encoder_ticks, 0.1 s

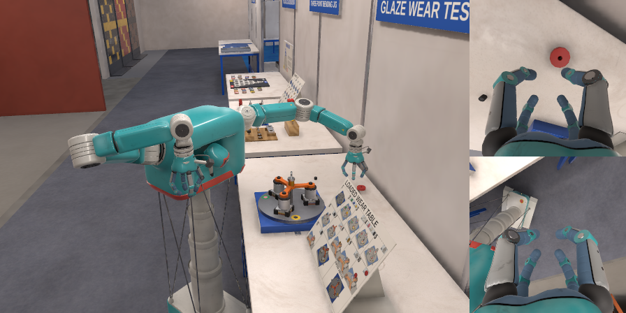R joints 98 90 -70 121 -62 98 -12, 343 -330 333, 0 0 -100, -40 -92 0, 38, tips 0 -26 123, 26 0 123, 0 26 123, -25 0 123. L joints 55 81 -68 70 -84 74 26, 462 591 79, 1 2 -100, 90 43 2, 55, tips 0 36 123, 32 0 123, 0 -32 123, -32 0 123. Torso joints 493. Base. Camera 1217 -1003 897, -64 66 -38, 73 69 -4
3162,3077,1257,3428,1339,3166,1913,38,0,-26,123,26,0,123,0,26,123,-25,0,123,2675,2966,1279,2844,1089,2888,2348,55,0,36,123,32,0,123,0,-32,123,-32,0,123,493,0,0,2048

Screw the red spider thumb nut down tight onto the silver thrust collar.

3163,3078,1257,3428,1339,3166,1913,38,0,-25,123,26,0,123,0,25,123,-25,0,123,2692,2880,1274,2687,1081,2889,2312,56,0,34,124,34,0,123,0,-35,123,-35,0,123,493,0,0,2048
